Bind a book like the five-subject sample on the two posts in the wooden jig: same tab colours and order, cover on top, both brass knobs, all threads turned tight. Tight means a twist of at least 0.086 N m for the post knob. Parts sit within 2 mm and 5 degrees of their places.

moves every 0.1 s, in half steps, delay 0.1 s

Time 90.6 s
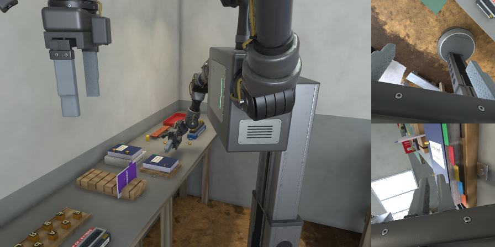C518 R473647585468531410508595530013e517561628 L460526355500600500491500600110e523459353

R526468538541488492504
R533482557541488492500
R539494575541488492507
R541504585541490492500
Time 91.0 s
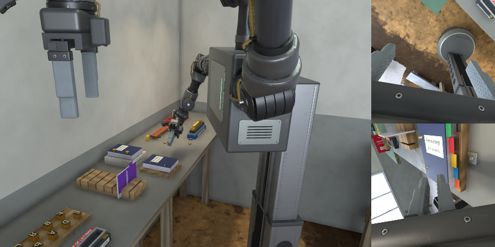C518 R479640594477558422509581558020e524536633 L460526355500600500491500600110e523459353

R543506588540490491504
R543508590542490490500
R542506591541490492503
R543506590541490492500
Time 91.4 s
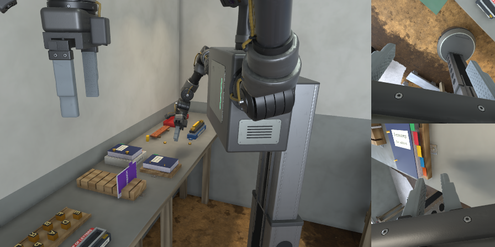C518 R486641612485578440508562578027e528528633 L460526355500600500491500600110e523459353

R544506592541490492503
R543506593541490492500
R543504593541490492504
R543504593541490492500
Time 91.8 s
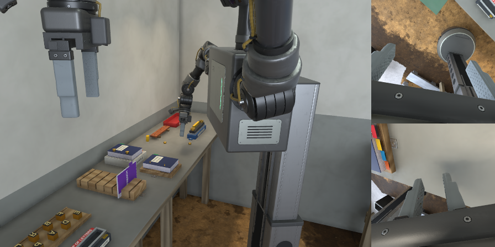C518 R494642627491591459505542591030e529524633 L460526355500600500491500600110e523459353

R543506593541490492500
R540518587539490493500
R536536578537492494500
R526560556526494495500
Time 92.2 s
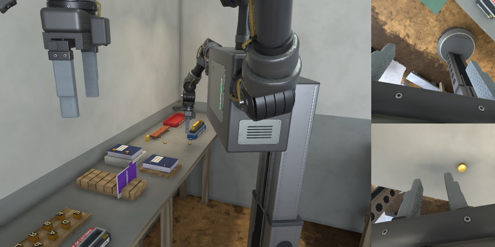C518 R502645647498599487499513599034e529522633 L460526355500600500491500600110e523459353

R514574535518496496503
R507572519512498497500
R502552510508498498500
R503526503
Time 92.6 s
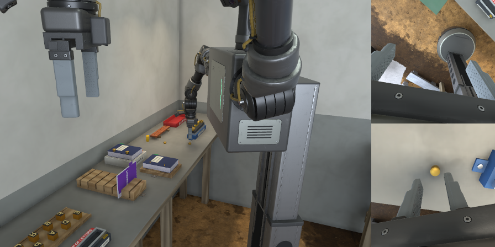C518 R505658654500600499497501600037e525532633 L460526355500600500491500600110e523459353

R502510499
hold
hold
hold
